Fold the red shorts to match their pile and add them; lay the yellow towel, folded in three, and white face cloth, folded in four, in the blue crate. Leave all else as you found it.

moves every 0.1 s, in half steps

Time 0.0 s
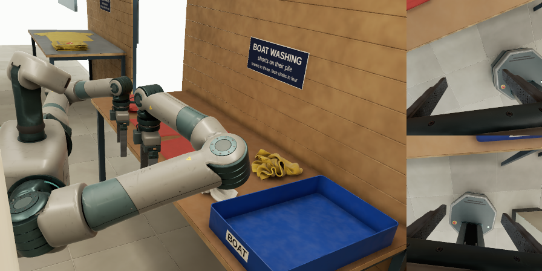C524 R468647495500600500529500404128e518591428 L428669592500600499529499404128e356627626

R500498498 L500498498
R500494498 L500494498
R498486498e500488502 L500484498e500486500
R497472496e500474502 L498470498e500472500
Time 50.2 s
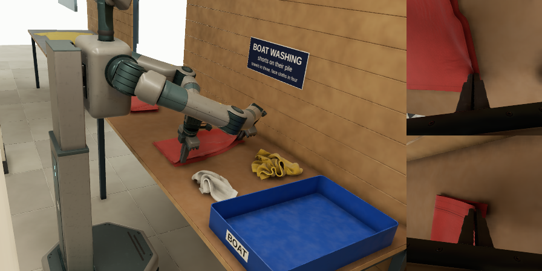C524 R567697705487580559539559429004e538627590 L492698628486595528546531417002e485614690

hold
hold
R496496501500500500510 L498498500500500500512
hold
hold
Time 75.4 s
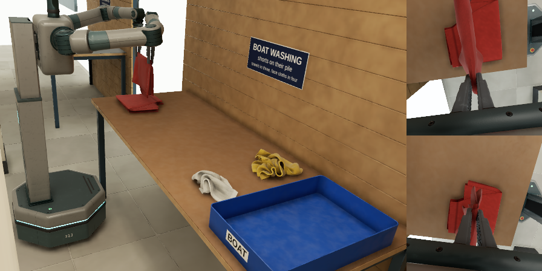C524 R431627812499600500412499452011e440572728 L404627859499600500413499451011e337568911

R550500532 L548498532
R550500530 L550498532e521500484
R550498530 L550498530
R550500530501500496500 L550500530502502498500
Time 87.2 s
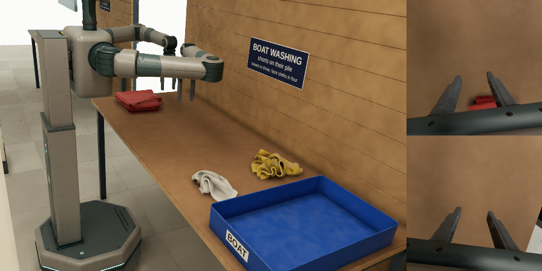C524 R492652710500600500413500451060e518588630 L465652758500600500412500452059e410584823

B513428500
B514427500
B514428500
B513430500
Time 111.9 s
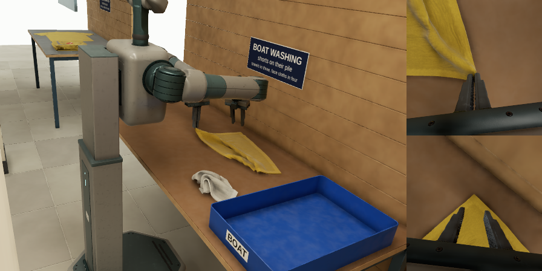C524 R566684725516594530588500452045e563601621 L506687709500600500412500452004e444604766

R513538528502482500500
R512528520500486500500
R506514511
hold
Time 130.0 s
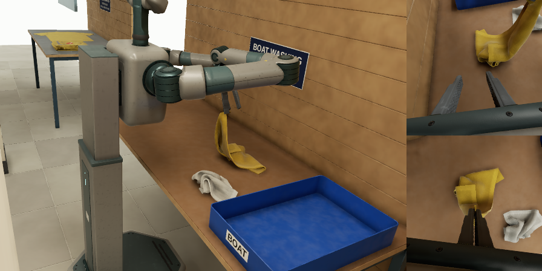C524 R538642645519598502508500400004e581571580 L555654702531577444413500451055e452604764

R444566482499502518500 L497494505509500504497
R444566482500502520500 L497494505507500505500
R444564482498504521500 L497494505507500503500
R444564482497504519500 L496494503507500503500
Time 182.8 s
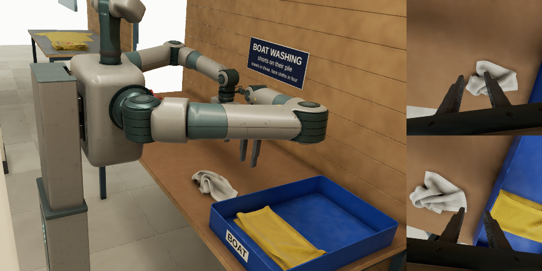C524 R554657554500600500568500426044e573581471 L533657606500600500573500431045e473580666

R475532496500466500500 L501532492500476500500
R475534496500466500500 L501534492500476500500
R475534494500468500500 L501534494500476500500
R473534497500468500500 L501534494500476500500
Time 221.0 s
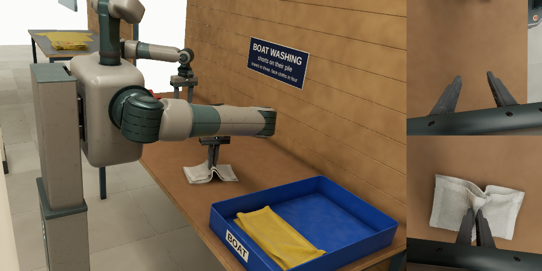C524 R525693608500600500404500473008e556604531 L487652677500600500413500451059e403584687

R500438498498498500500
R501438496
R502438498500498500500
R501440496500498500500
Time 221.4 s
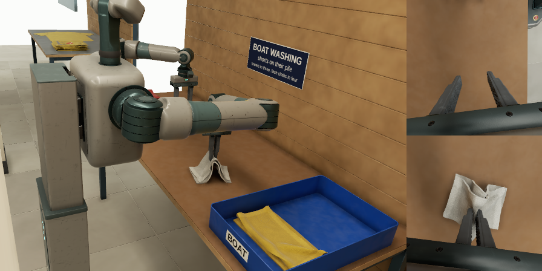C524 R526682608500600499404500472008e557597531 L487652677500600500413500451059e403584687

R503440495
R503440495500498500500
R503440495500498500500
R503442493
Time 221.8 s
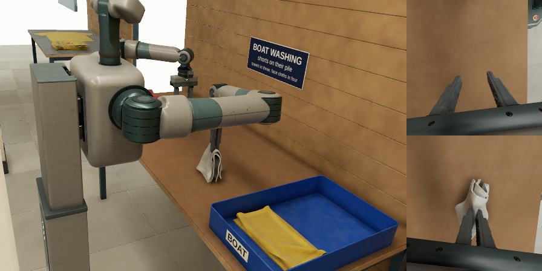C524 R526671608500600500404500471008e558591529 L487652677500600500413500451059e403584687

R505442493500496500500
R506444491500494500500
R508446488500494500500
R514446485500494500500
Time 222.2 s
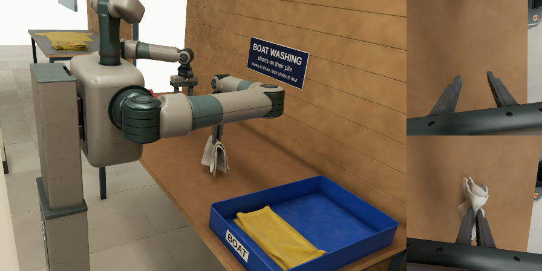C524 R528661607500600500405500468008e559585528 L487652677500600500413500451059e403584687

R517446483500494500500
R521446480500492500500
R522448478500492500500
R526450473498492500500
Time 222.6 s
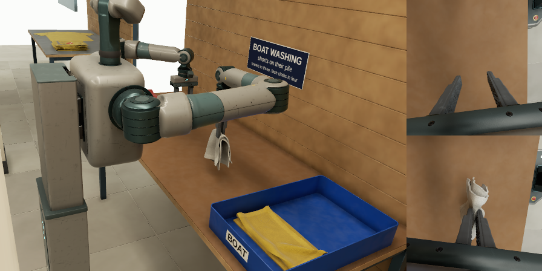C524 R531652604500600500407500464008e561579524 L487652677500600500413500451059e403584687

R526452473
R524458475500494500500
R518466478
R515474483500496500500
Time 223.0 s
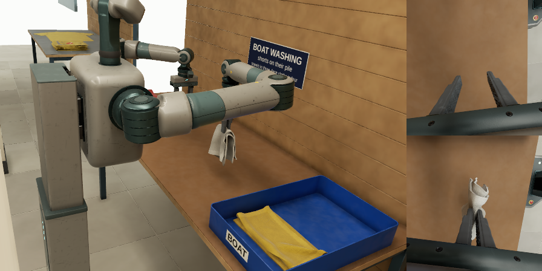C524 R536645600500600500408500461008e563575519 L487652677500600500413500451059e403584687

hold
hold
R499498496500498500500
hold
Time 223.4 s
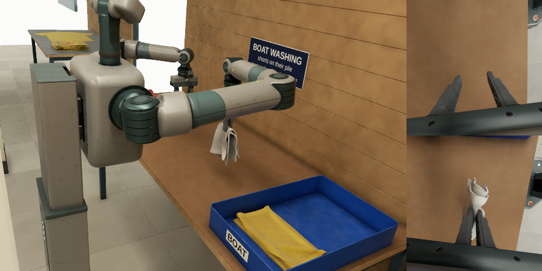C524 R537643599500600499408500460008e563574518 L487652677500600500413500451059e402584687

hold
hold
hold
hold
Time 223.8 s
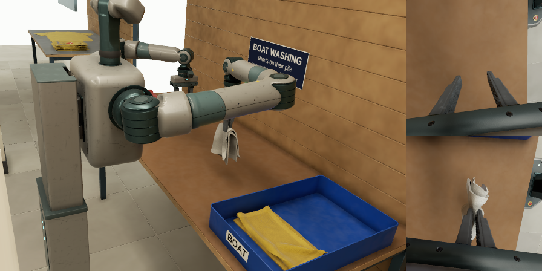C524 R537643599500600499408500460008e563574518 L487652677500600500413500451059e402584687

hold
hold
hold
hold
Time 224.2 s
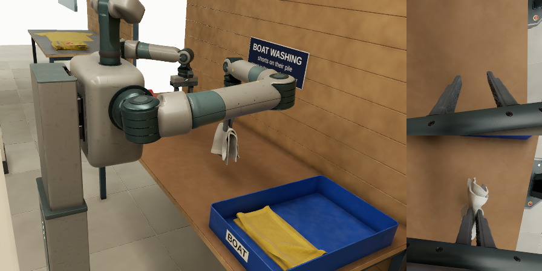C524 R537643599500600499408500460008e563574518 L487652677500600500413500451059e402584687

hold
hold
hold
hold
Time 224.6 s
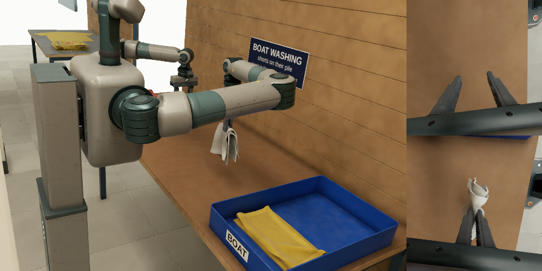C524 R537643599500600499408500460008e563574518 L487652677500600500413500451059e403584687

hold
hold
hold
hold
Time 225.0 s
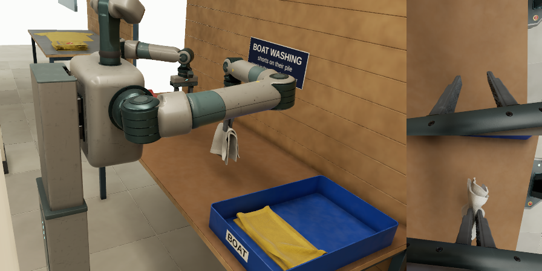C524 R537643599500600499408500460008e563574518 L487652677500600500413500451059e403584687

hold
hold
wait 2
R514494489
R531492480502498498500
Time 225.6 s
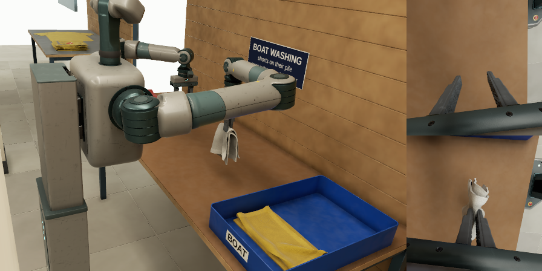C524 R538643598500600499408500460008e563574517 L487652677500600500413500451059e403584687

R553490466504498497500
R566490458503498495500
R575490454503498493500
R577490454503496493500
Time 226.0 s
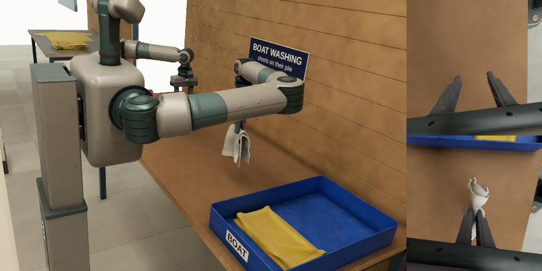C524 R550641591503600501409504459008e567574508 L487652677500600500413500451059e403584687

R577492456503496493500
R577492456503496493500
R577492456504498491500e513496447
R579494453504498491500e512496443
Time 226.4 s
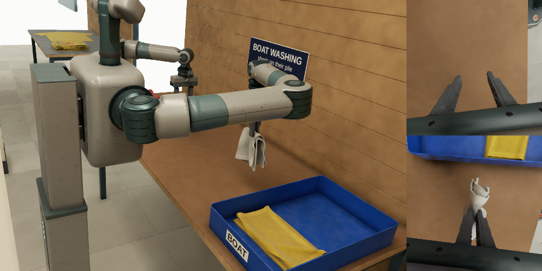C524 R564640583507600504410508457008e570574497 L487652677500600500413500451059e402584687

R577494454505498493500e510498445
R577496454503498493500
R577496456503498493500
R577496456503498493500
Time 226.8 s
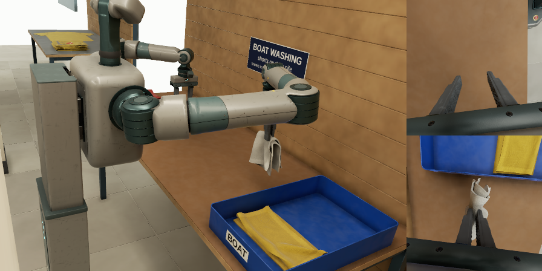C524 R578640576511599506411512457008e571573487 L487652677500600500413500451059e402584687

R579496455505498493500
R579496455504496491500
R579498455504496491500
R577498454504498491500
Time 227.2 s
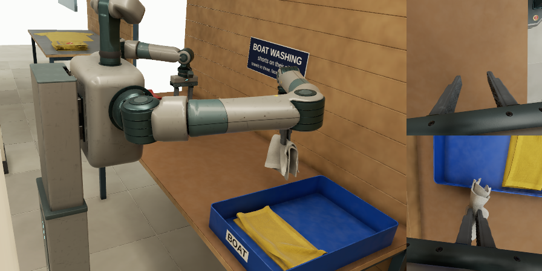C524 R593640568515599508412517455008e572575478 L487652677500600500413500451059e402584687

R581500453504498491500
R583500453504498489500
R586502450504498489500
R586504448506498489500
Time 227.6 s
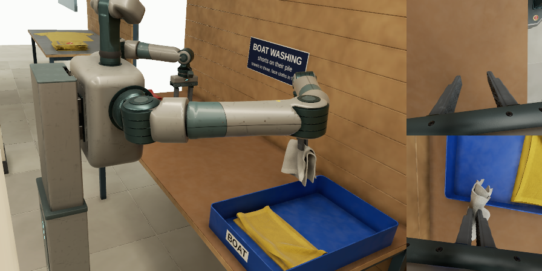C524 R608640559520597511414522455008e572576470 L487652677500600500413500451059e402584687

R586504448506498489500
R586506450506498489500
R585506452504498489500
R583508453504500489500e498508476
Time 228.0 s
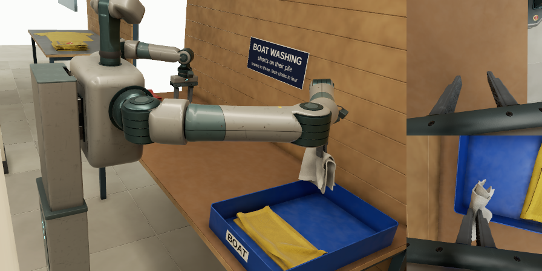C524 R624642551525596514416529455008e572579463 L487652677500600500413500451059e402584687

R578508458506500489500
R572510461506498489500
R567512466506498489500
R560516471504498489500
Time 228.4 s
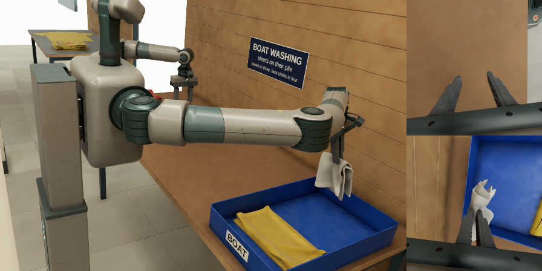C524 R637644544530594517418535455008e572581459 L487652677500600500413500451059e402584687

R554524474504500491500
R549536479503500491500
R543554482503500493500
R540570485503500493500
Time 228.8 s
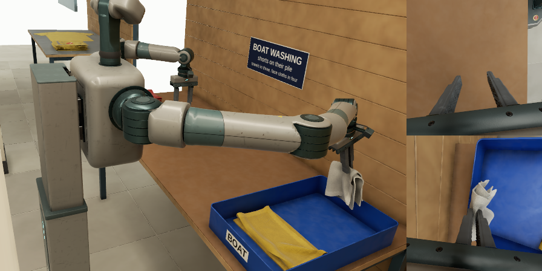C524 R646652541534592519419539455008e572585459 L487652677500600500413500451059e402584687

R534578486503500493500
R528578489503500495500
R519566493503500495500
R513548496
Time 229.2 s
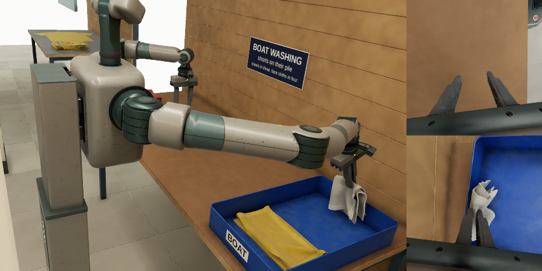C524 R651665539536591520420541456008e572593460 L488652677500600500413500451059e402584687

R506526497
hold
hold
hold
hold
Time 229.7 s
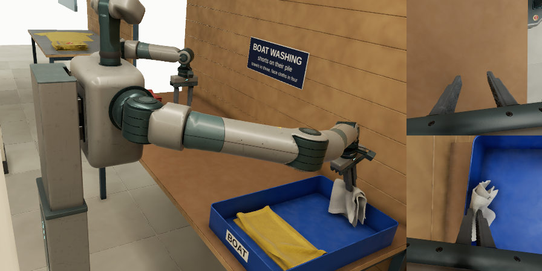C524 R652668539537591520421542456008e572595460 L487652677500600500413500451059e402584687

hold
R498498500
hold
hold
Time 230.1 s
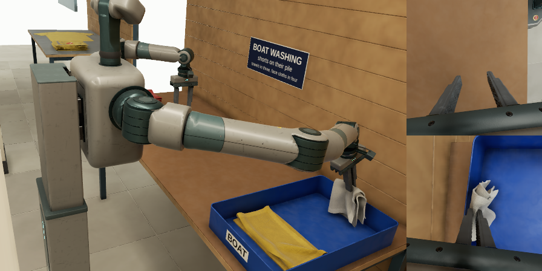C524 R652668539536591520420542456008e572595460 L487652677500600500413500451059e402584687

hold
R491500496502500498500
R484504491
R477508486
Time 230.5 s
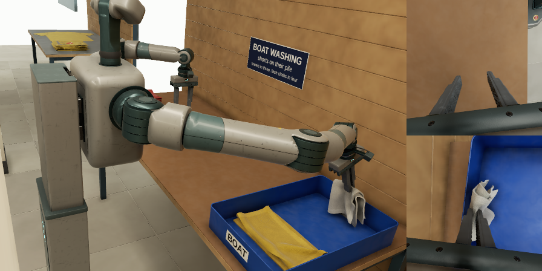C524 R650669539537591521421542456008e572595459 L487652677500600500413500451059e402584687

R474510482502500498500
R470512481
R470514481502500498500
R470514481502500498500
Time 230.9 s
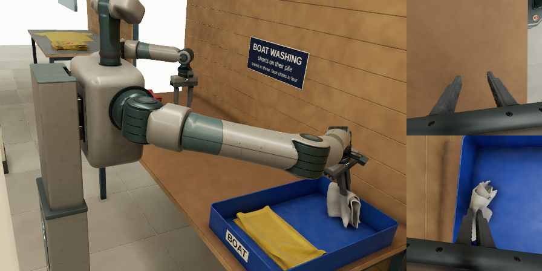C524 R645671536538590521421544456008e571596453 L487652677500600500413500451059e402584687

R468514481502500498500
R468514481504500497500
R468514481503500495500
R470514481503500495500
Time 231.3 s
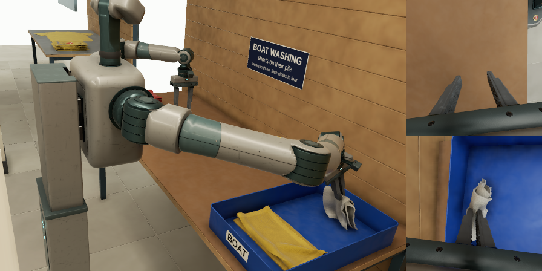C524 R640674532540589522422546457008e569597446 L487652677500600500413500451059e402584687

R471512483503500493500e493502475
R471514483503500495500
R471514483503500495500
R471514483503500495500
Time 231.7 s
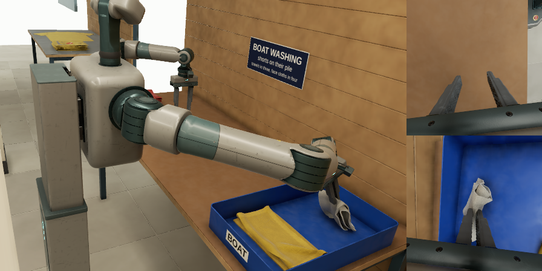C524 R634677530542587523423549458008e567598441 L487652677500600500413500451059e402584687

R471516485503500493500
R473518485503500493500
R473520485505500493500
R475522484505500493500
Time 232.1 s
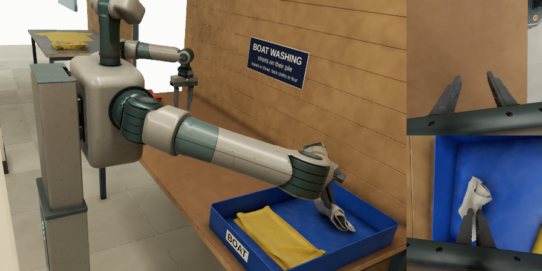C524 R630681527546585525425552459008e565600436 L487652677500600500413500451059e402584687

R475522484505500493500
R475524486
R475524486503500493500
R477524486505500493500
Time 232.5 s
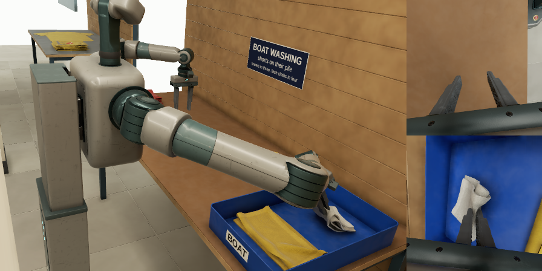C524 R625685525549583527427556460008e563603431 L487652677500600500413500451059e402584687

R477524488505500493500
R476524488505500493500
R475524486503500493500
R475522484505500493500
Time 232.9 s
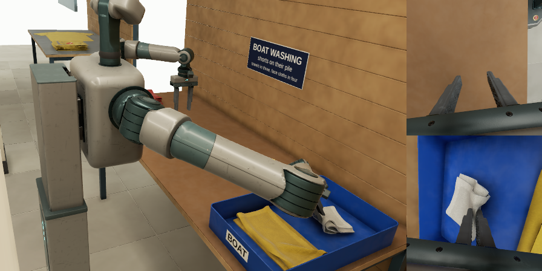C524 R621690523552580528429559461008e561607427 L487652677500600500413500451059e402584687

R475522486505500493500
R475522486504500491500
R477520486504500491500
R477518488506500491500
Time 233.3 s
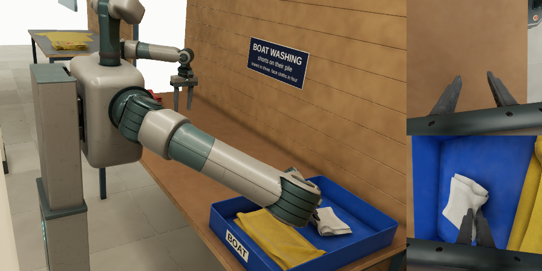C524 R617694520556577530432564463008e558610424 L487652677500600500413500451059e402584687

R479516487504500491500
R482514491505500493500
R486510492
R491506496502500498500
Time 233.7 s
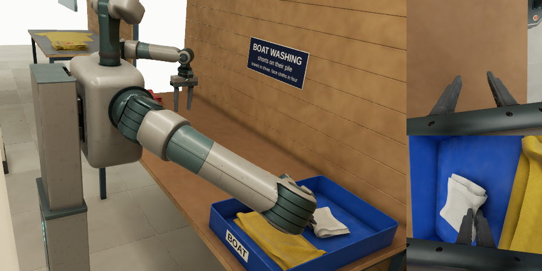C524 R614697519558574532435567465008e556614421 L487652677500600500413500451059e402584687

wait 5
R500500498
hold
hold
hold
R498500498500500500512
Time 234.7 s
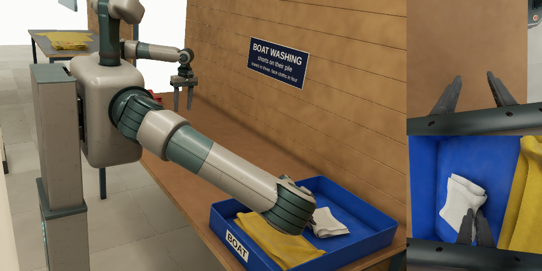C524 R614697519559574532435567464008e555614421 L487652677500600500413500451059e403584687

hold
hold
R500498500500500500497
hold
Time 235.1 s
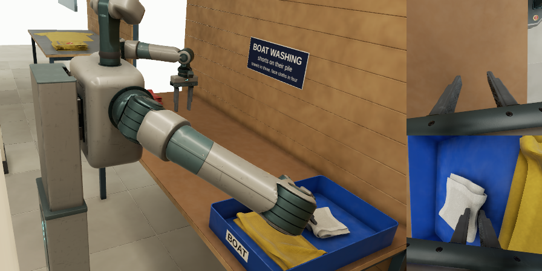C524 R614697519559574532435567464017e555614421 L487652677500600500413500451059e403584687

hold
hold
hold
R495492495500500500509
R488482492
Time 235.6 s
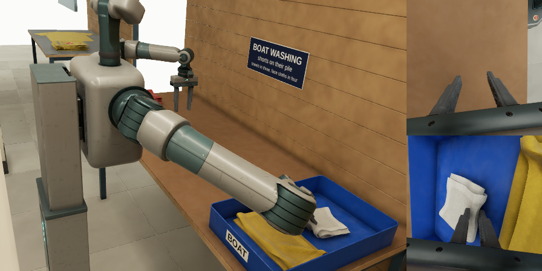C524 R614697519559574532435567464026e555614421 L487652677500600500413500451059e402584687

R477472486497500505505e500474490
R468460481494500509500
R466452480493500516505
R472450483489500518500
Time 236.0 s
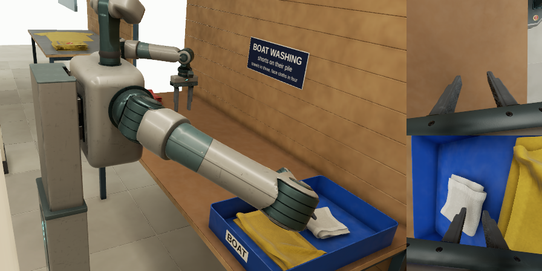C524 R610691516555578530431562463036e555608418 L487652677500600500413500451059e402584687

R480450489489500520505
R486450492488500523500
R489450494488500523505
R491448496488498523500
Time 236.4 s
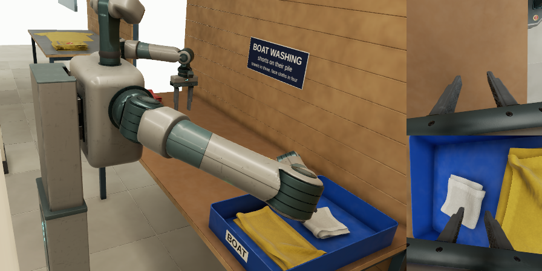C524 R607682514544587524424550458046e557601418 L487652677500600500413500451059e403584687

R493446497487500521506
R496444499487500521500
R498442498489500520509e520460531
R500442498489500520500e520460533
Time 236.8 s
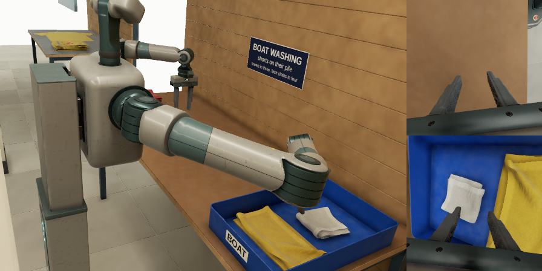C524 R606673514532593518419537455061e559595422 L487652677500600500413500451059e403584687

R504438499489500520509
R506436501489500520500
R509434503489500518509
R511434502489500518500
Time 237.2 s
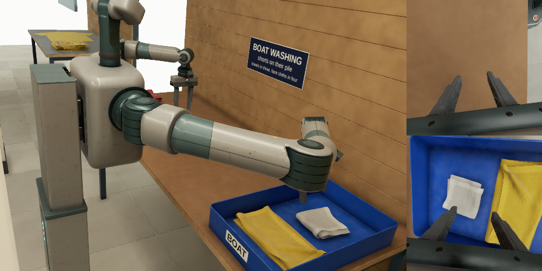C524 R607661514520597512415523453079e562588427 L487652677500600500413500451059e402584687

R513436502489500518507
R513440504491500518500
R513446504492500514503
R511458502494500511500
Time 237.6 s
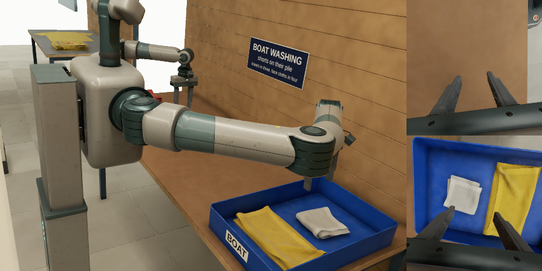C524 R610651515509599506413511452089e565583434 L487652677500600500413500451059e402584687

R506470501495500507500
hold
hold
hold
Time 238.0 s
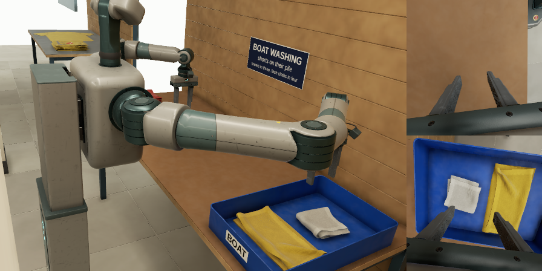C524 R611647515506600504413507452089e566582437 L487652677500600500413500451059e402584687

R482496491498500500503 L492494491500500500506
R460492483498500500509 L485490482500500500516
R436486473 L475484472
R418482464500500502505 L467478465500500498510
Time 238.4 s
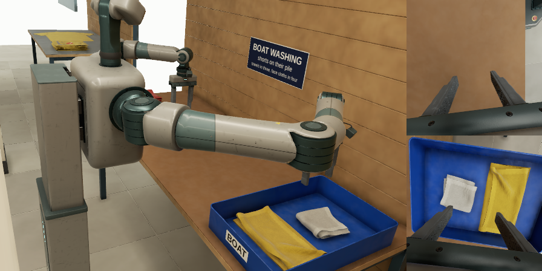C524 R605646513506600503413506452098e565581434 L485651675500600500413500451075e400584687

R410482461499500504500e479492453 L465476462
R407482460499500504506e477490453 L464476460500500500510
R406482462497500505500e478490457 L464478460
R406484462499500504506e476496456 L465480462500500500511
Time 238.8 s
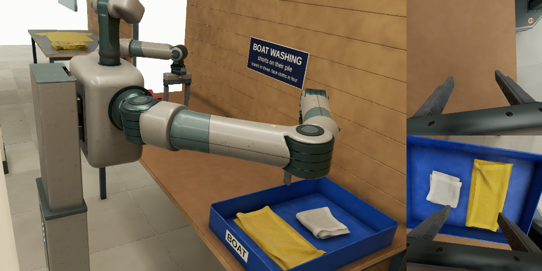C524 R589643506505600502413505452109e560580424 L479647668500600500413500451095e395583686

R406482462499500504500e476498460 L465478462
R406482462499500504505e477498462 L464478460498500500510
R405482460497500505500e478496465 L462478460
R408484462497500505505e478496467 L465478462500500502508
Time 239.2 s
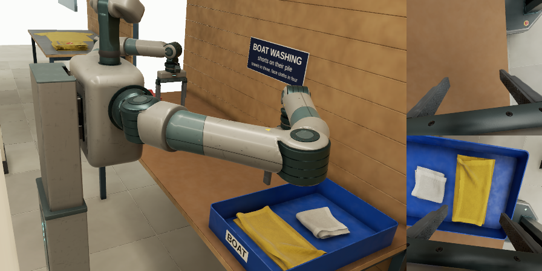C524 R572640500503600501413503452120e555579416 L473643661501600500413501451116e391582685

R414484465e478496467 L467480463
R423484467499500504500e478494469 L472480467500500500504
R436488473 L475484474
R452490480 L480488479
